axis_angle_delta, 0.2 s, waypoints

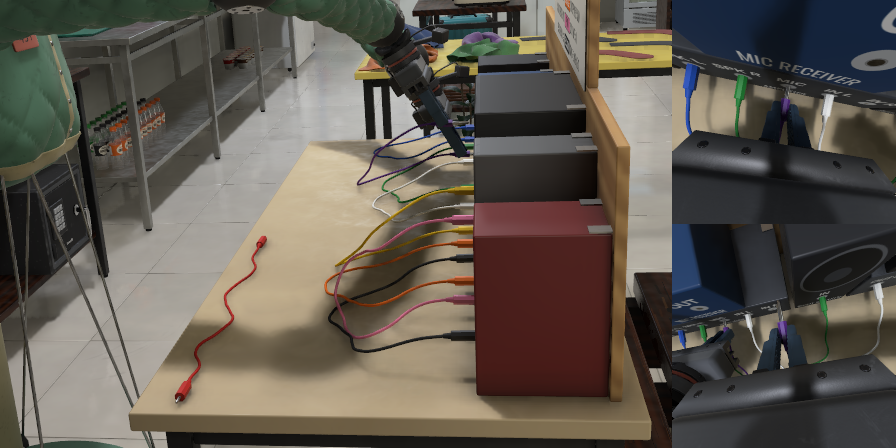R 853 164 160, 50 0 -87, 0 -100 0, 11. L 882 309 61, 48 0 -87, -1 -100 0, 11. Base. Camera 946 -1605 567, -16 93 -32, 99 15 -7

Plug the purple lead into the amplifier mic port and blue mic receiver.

right position: 0.0 0.0 0.0; gripper: 0.0
left position: 1.0 0.0 0.0; rotation: 0.04 -0.96 0.28 0.2; gripper: 0.0
base: 0.0 0.0 0.0
